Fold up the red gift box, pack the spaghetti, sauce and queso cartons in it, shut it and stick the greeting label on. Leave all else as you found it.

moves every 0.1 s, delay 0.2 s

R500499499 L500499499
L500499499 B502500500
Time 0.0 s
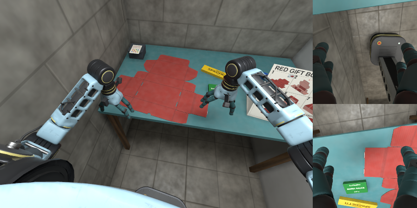C554 R572630340500600500405500530112t519434631i519566631m481566631r481434631e595579267 L458631336500600500595500470112t519566631i519434631m481434631r481566631e414603279 E517554

B508500500
B516499501
R501501501 B525498501
B533498501
B540498501
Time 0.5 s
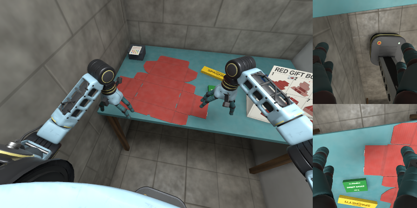C554 R573629341500600500405500530112t519434631i519566631m481566631r481434631e595579268 L458631337500600500595500470112t519566631i519434631m481434631r481566631e415603280 E517554

B545498502
B550497502
B554497502
B557497502
B558497502
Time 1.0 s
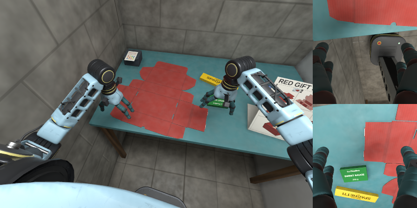C554 R573630341500600500405500530112t519434631i519566631m481566631r481434631e594579265 L458631337500600500595500470112t519566631i519434631m481434631r481566631e414603277 E517554

B558497502
R500499498 B557497502
B555497502
B551497502
B546498501
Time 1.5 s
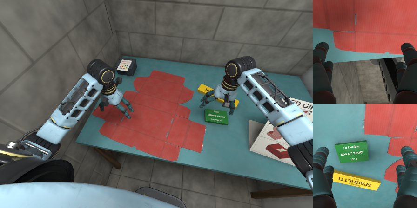C554 R572630340500600500405500530112t519434631i519566631m481566631r481434631e594579264 L458631336500600500595500470112t519566631i519434631m481434631r481566631e413603276 E517554

B540498501
B533498501
B526498501
B518499501
B509500500
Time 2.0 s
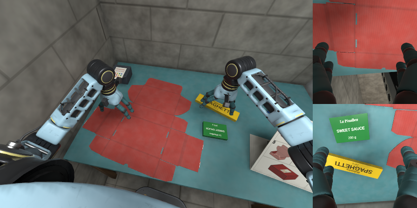C554 R572630340500600500405500530112t519434631i519566631m481566631r481434631e595579265 L458631335500600500595500470112t519566631i519434631m481434631r481566631e414603277 E517554

hold
hold
hold
hold
hold
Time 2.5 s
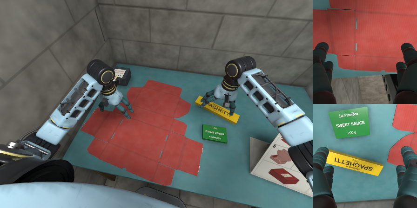C554 R572629340500600500405500530112t519434631i519566631m481566631r481434631e596580267 L458631336500600500595500470112t519566631i519434631m481434631r481566631e414603279 E517554

hold
hold
hold
hold
R499501499
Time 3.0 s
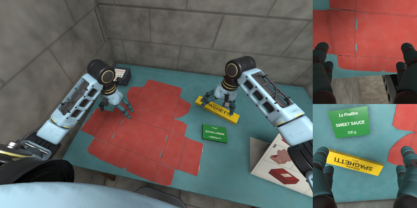C554 R572630340500600500405500530112t519434631i519566631m481566631r481434631e595579267 L458631336500600500595500470112t519566631i519434631m481434631r481566631e414603279 E517554

R496503501502499498500
R490506503504497497500
R484510504506494495500e496500502
R477514504508492493500e495500503
R470518504511490492500e495499504
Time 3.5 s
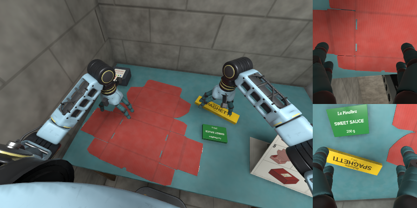C554 R571631341502600502404502528112t519434631i519566631m481566631r481434631e595580267 L458631336500600500595500470112t519566631i519434631m481434631r481566631e414603279 E517554

R462523502513487492500e494501504
R453528499514484493500e493502503
R448533496517480493500e492504503
R454533499522479491500e493506501
R473523509528482488500e497507498
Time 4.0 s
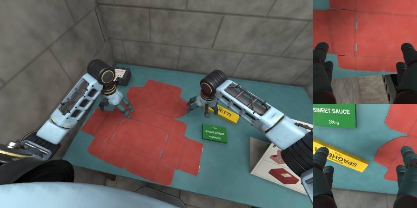C554 R556640343512597520401510512112t519434631i519566631m481566631r481434631e593580269 L458631336500600500595500470112t519566631i519434631m481434631r481566631e415603279 E517554

R497506523532488485500e501509494
R516488534536492484500e504510492
R524474539538494483500e506510490
R523464537540493483500e507510488
R515456533542490483500e506511488
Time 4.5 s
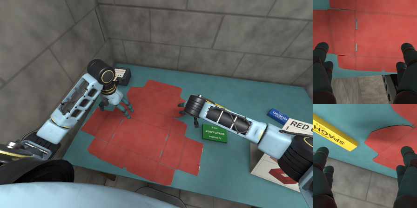C554 R551645352522577560404528499112t519434631i519566631m481566631r481434631e591583268 L458631336500600500595500470112t519566631i519434631m481434631r481566631e415603279 E517554

R506451526542487482500e506512487
R492447520542481483500e507511487
R472448516538469486500e508510486
R454458513528458490500e510507487
R445472506515451492500e510504489
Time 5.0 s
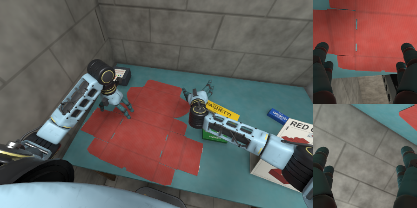C554 R553625366520526595413549505112t519434631i519566631m481566631r481434631e594587263 L458631336500600500595500470112t519566631i519434631m481434631r481566631e415603279 E517554

R446486497504449491500e511501490
R452497485498450489500e510500491
R458506473494451486500
R456515457492450482500
R447525438492447476500e498507496
